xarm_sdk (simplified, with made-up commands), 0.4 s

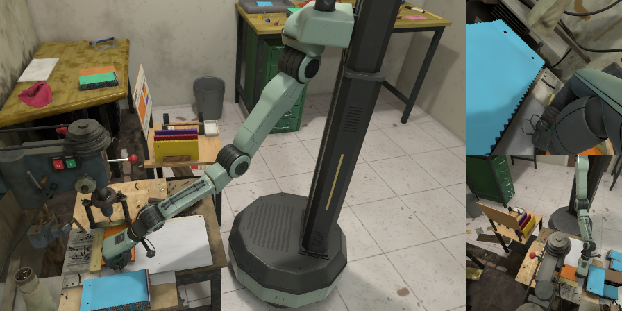R 598 518 473, 14 -4 -99, 88 47 11, 0, tips 21 46 148, 22 66 150, 8 54 76, -14 52 68. Base. Camera 60 1142 1561, 16 -77 -62, -97 -23 3
arm.set_servo_cartesian([598.1, 518.3, 473.4, 173.9, 5.7, 117.4])
arm.set_gripper_position(0)
arm.move_thumb(21.0, 45.9, 148.2)
arm.move_index(22.4, 65.7, 150.1)
arm.move_middle(8.1, 53.9, 75.7)
arm.move_ring(-13.7, 51.5, 67.8)
base.move(0.0, 0.0, 0.0)

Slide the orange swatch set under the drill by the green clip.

arm.set_servo_cartesian([598.0, 518.2, 473.0, 173.9, 5.8, 117.5])
arm.set_gripper_position(23)
arm.move_thumb(20.8, 38.6, 148.1)
arm.move_index(22.1, 72.8, 149.9)
arm.move_middle(8.0, 53.8, 76.3)
arm.move_ring(-13.7, 51.1, 69.3)
